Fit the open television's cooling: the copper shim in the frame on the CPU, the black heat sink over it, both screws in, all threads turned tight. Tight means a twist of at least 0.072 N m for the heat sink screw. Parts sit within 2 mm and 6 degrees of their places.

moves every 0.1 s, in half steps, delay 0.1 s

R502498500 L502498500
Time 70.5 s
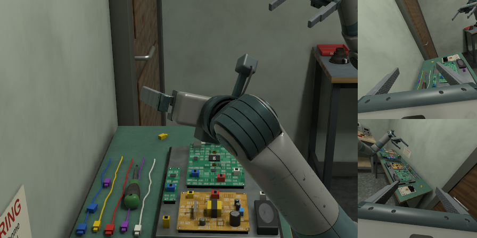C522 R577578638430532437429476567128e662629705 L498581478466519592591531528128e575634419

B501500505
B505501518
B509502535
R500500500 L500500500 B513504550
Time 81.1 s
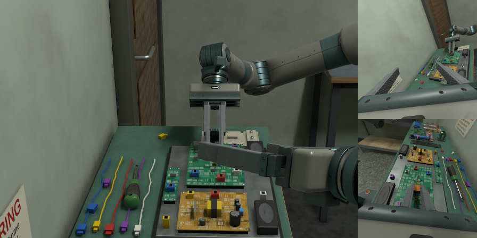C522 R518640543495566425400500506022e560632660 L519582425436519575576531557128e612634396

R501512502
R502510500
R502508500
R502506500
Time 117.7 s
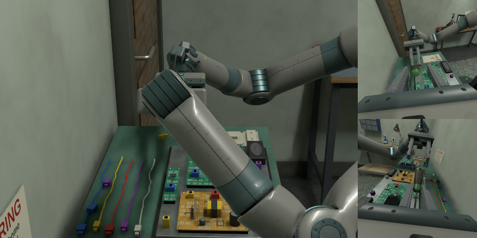C522 R496620542494532405400500507027e559638652 L496603522505544590600500494064e552624428

R511464505 L507538584
R505482503498500500500 L508540586
L507532574
R504496501 L507526555
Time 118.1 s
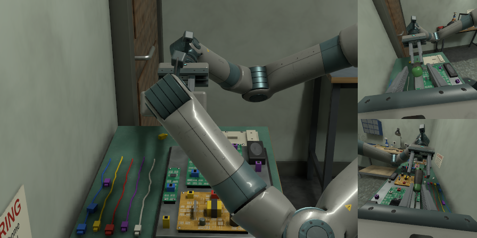C522 R497614543494530405400500506027e559636654 L497610534505544590600500494064e550628433

L504514534
hold
hold
hold
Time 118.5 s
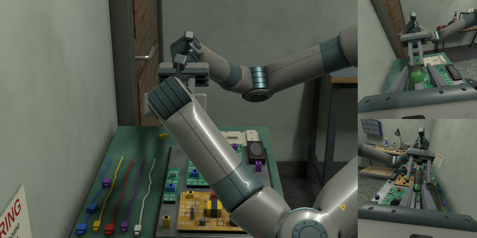C522 R497614543494530405400500506027e559636654 L497612540505544590600500494064e549631437

hold
L504498501500500500460
L504498501500500500460
L504498501500500500460
L502496500500500500490
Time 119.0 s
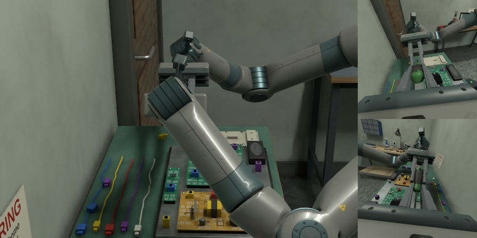C522 R498614543494530405400500506027e559636654 L497612540505544590600500494033e549631437

R502498500500500500534 L502496500500500500490
L502498500500500500490
hold
hold
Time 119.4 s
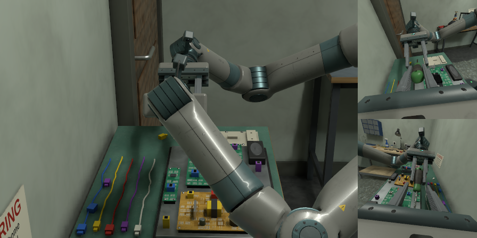C522 R497614543494530405400500506061e559636654 L497612540505544590600500494033e549631437

R502496509 L502494499498500500500
R503492521 L503490495492500500500
R508486545 L503484488483500502500
R514480569502500500500 L504476483470502503500
R527486585506500499500 L507468479457506506500
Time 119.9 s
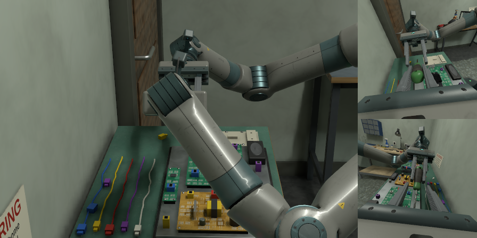C522 R498613546494530405400500506061e559635656 L497612539505547588600500494033e548628437

R544498589512500501500 L516462477446514512500
R567516580518500500500 L526462479437522516500
R582532569523500499500 L539464485429532522500e439346539
R583536555523500497500 L550468489424538525500e447322539
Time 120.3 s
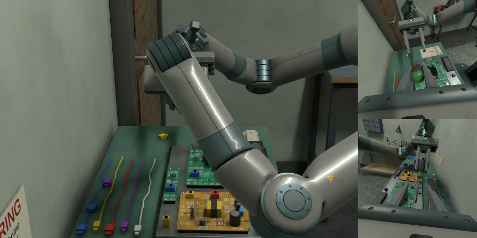C522 R503613559494535407400500506061e565633667 L499607535507569572599503487033e540612439

R570532542519500498500e531490540 L559474494424542527500e460310540
R549522526515498499500e522496528 L564484497424542527500e472314549
Re509498513 L566494499426542525500e482322559
L560500500435536521500e491342562
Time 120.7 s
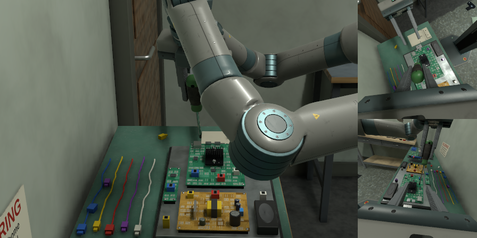C522 R515618566494545411400500507061e572631676 L508603535508593535593506464033e533584445

L549500500449528516500e499372553
L535500498467518510500e503414538
Le503452523
hold
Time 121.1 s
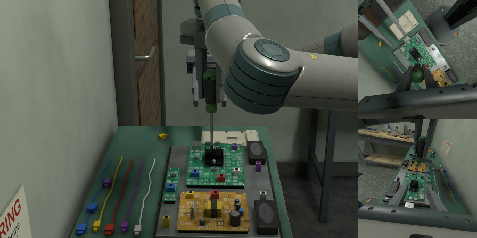C522 R516619567495547412400500506061e572631677 L516603535501600503585501447033e532561454

L502498499498502500500
hold
L502498500
hold
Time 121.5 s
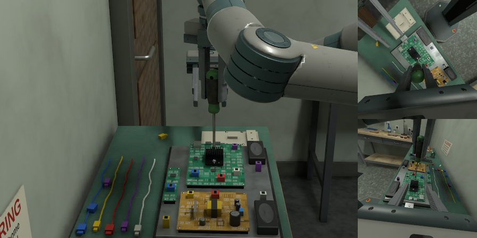C522 R516619567495547412400500506061e572631676 L517603535500600500584500445033e532558455

hold
R503498497
L505500497
hold
hold
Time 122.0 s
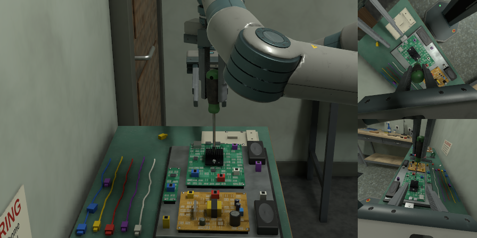C522 R516619567495547412400500506061e572631676 L517603535500600500583500445033e532558455

hold
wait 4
L502504500500518500500e505486497
L502512500500536500500e510474494
L502516500500550502500e512468493
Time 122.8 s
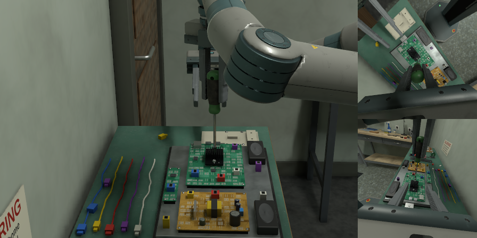C522 R516619567495547412400500506061e572631676 L517604535501600500583500444033e532558455

L504518499502552500500e506488493
L504512499502538500500
R502500499 L502506499
L502502499500508500500
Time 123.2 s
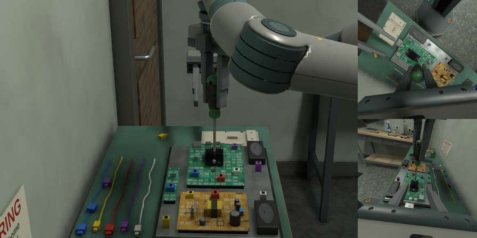C522 R516619567495547412400500506061e572631676 L517607535500600500565500424033e534555453

hold
hold
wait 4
L502502500
L502504500
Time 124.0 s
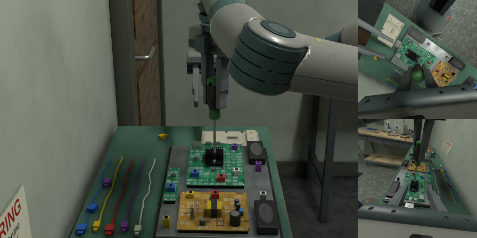C522 R516619567495547412400500506061e572631676 L517607535500600500562500422033e534555453

L502508500
L502508499
L502506499
hold
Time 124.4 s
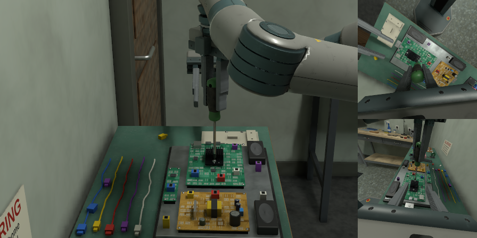C522 R516619567495547412400500506061e572631676 L517609535500600500562500422033e534556453

hold
hold
L502502499500546500500
L502502499500594500500
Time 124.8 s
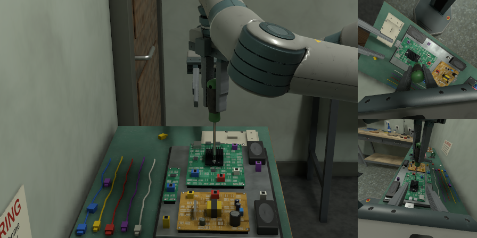C522 R516619567495547412400500506061e572631676 L517609535500600500562500421033e534556453

L503502497500632500500
L503502497500646498500
L503502497500652498500e491532504
L503502497498654500500
